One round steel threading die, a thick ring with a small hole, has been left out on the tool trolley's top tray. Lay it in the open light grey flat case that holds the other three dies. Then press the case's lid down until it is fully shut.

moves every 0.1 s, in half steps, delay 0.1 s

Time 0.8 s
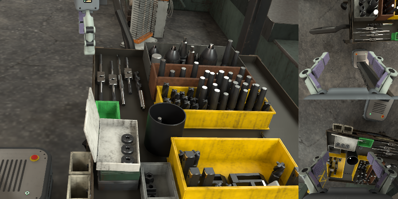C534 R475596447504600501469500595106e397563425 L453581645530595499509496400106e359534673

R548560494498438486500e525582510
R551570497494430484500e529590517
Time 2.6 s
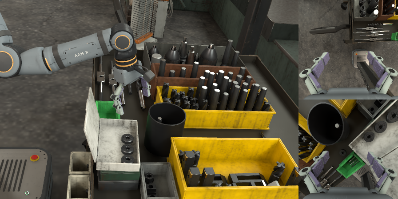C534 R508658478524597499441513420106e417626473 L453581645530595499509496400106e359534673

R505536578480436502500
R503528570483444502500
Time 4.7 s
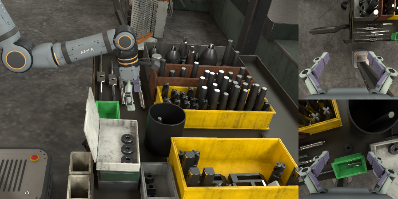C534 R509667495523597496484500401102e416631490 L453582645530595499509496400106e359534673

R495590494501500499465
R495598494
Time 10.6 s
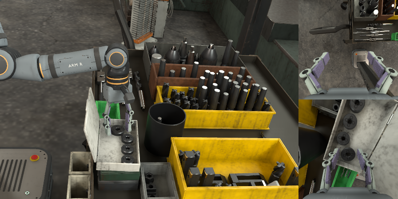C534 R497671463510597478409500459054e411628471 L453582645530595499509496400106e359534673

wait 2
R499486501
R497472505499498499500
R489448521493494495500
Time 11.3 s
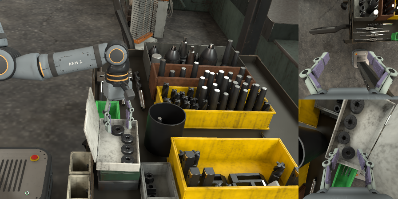C534 R497666464511597477410500457054e410629471 L453582645530595499509496400106e359534673

R448416583475480484500
R435422590471476483500
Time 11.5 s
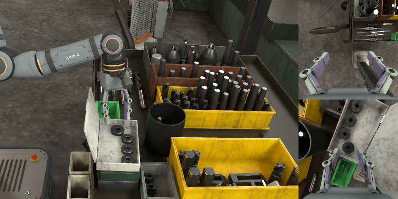C534 R494660470516595472412501453054e407632476 L453581645530595499509496400106e359534673

R424428584471476483500
R413446556474480486500
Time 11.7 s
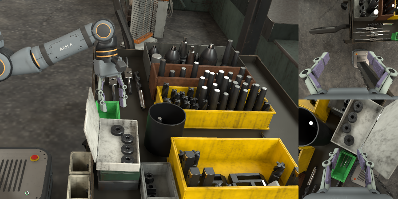C534 R489654477524591466416502446054e401636486 L453582645530595499509496400106e359534673

R412464525478484490500
R426480483483490493500
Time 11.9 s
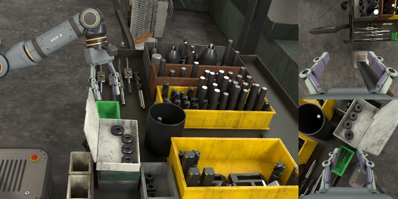C534 R482649483530587462419502441054e392639494 L453582645530595499509496400106e359534673

R448488450489494497500
R479490422495496497500
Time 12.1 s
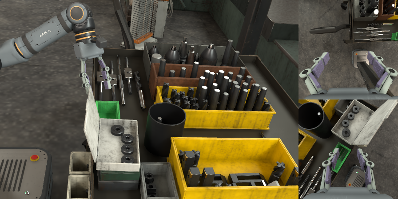C534 R476647482533585459421501439054e387639491 L453582646530595498509496400106e359534673

R507486408497498500500
R534480418
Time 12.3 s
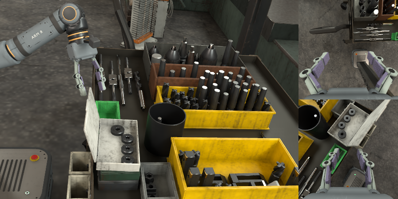C534 R474647475534584457422501438054e386636475 L453582645530595498509496400106e360534673

R555474438
R572476457500500500500
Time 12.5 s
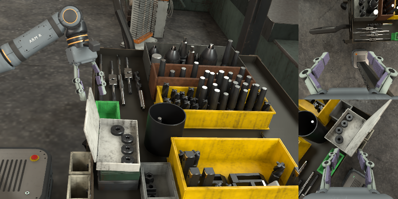C534 R477646468534584457422500438054e391631465 L453581645530595499509496400106e359534673

R584482468499500499500
R591494470496500496500
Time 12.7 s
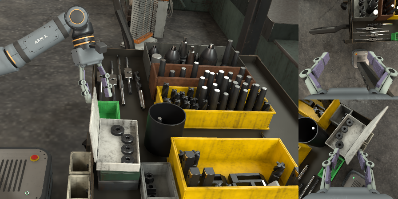C534 R483644465534584457422500438054e397630464 L453581645530595499509496400106e359534673

R592508468
R590524468495500494500 L496498498
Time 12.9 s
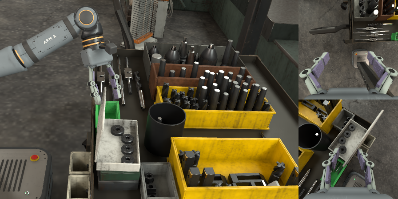C534 R491643463534583457421500438054e402630467 L453582645530595499509496400106e359534673

R584538468492498494500
R576552467492498494500
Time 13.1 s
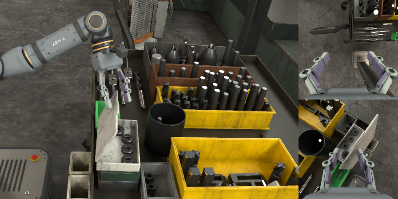C534 R499645460534583456421500439054e406630470 L453581645530595499509496400106e359534673

R566562468492498494500
R553566466493498493500
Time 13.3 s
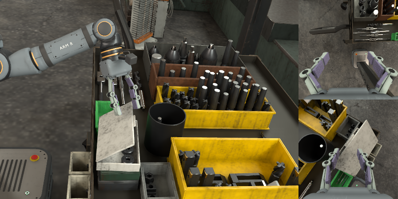C534 R505650457535581454421499438054e409630472 L453581645530595499509496400106e359534673

R541566468
R529558472
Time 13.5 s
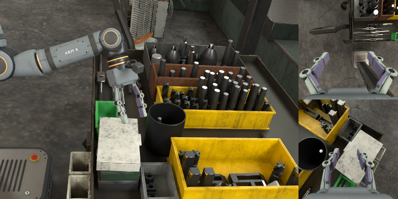C534 R509655455537580453421499438054e410630473 L453582645530595499509496400106e359535674

R517548480
R508536488
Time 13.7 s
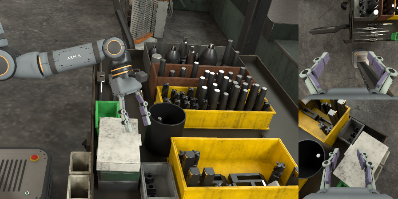C534 R512660452537580452421500438054e411629473 L453581645530595499509496400106e359535674

R500528494499500499500
R499516499
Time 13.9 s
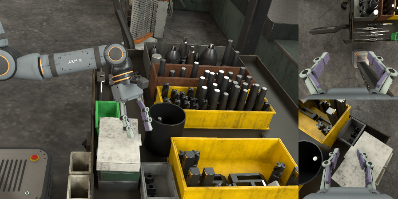C534 R513663451538579452422500438054e410630474 L453581645530595499509496400106e359534674

hold
hold
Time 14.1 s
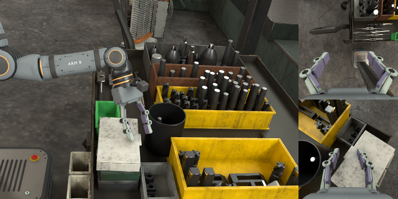C534 R513664451538579452421500438054e410630474 L453581645530595499509496400106e359534673

hold
R497494500
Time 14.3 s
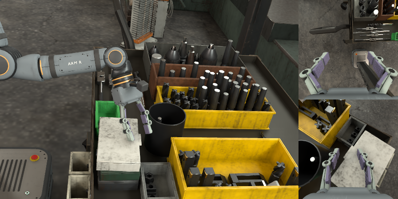C534 R513664451538579451421500438054e410630474 L453582645530595499509496400106e359534673

R496482504501500499540
R491458508501500499540
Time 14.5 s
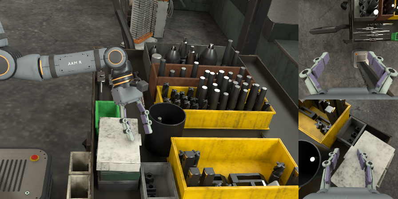C534 R513664451538579452421500438054e410630474 L453582645530595499509496400106e359534673

R485434516500500500540
R477412526500500500540
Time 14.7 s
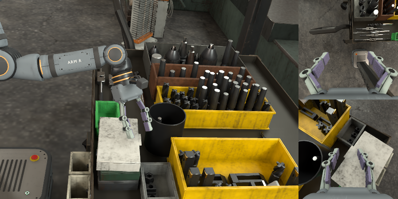C534 R512659452538579452421500438064e410630473 L453582645530595499509496400106e359534673

R470400535500500500540
R467402538500500500530
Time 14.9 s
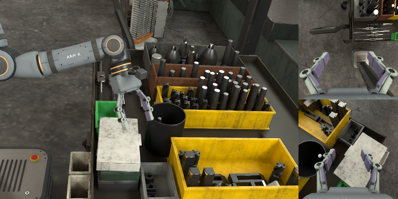C534 R510652455539579452422500438090e410630473 L453581645530595499509496400106e359534673

R467414538
R473434530
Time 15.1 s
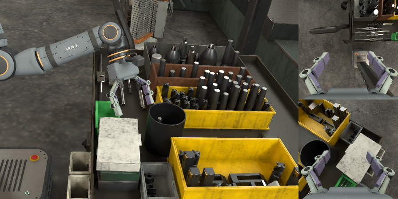C534 R507644458539579452422500438106e410630473 L453581645530595499509496400106e359534673

R480454520
R488474511
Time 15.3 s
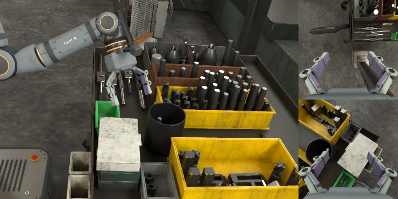C534 R505640460539579452422500438106e411630474 L453582645530595499509496400106e359534673

hold
hold
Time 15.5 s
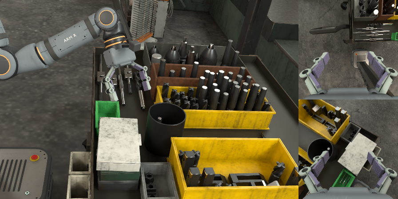C534 R505639461538579452422500438106e411630475 L453582645530595499509496400106e359534673

hold
hold
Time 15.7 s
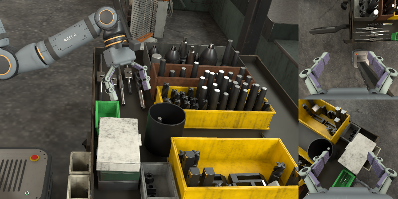C534 R505639461538579452422500438106e411630475 L453582645530595499509496400106e359534673

hold
hold
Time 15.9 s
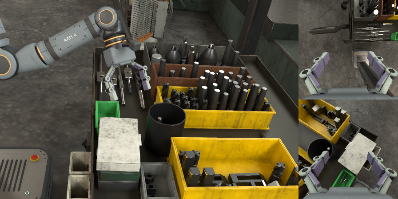C534 R505639461538579452422500438106e411630475 L453581645530595499509496400106e359534673

hold
hold
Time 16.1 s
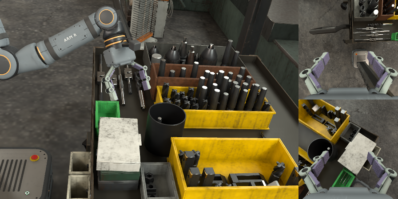C534 R505639461538579452422500438106e411630475 L453581645530595499509496400106e359534673

R499498499
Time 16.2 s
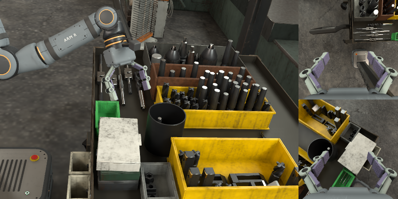C534 R505639461538579452422500438106e411630475 L453581645530595499509496400106e359534673

done
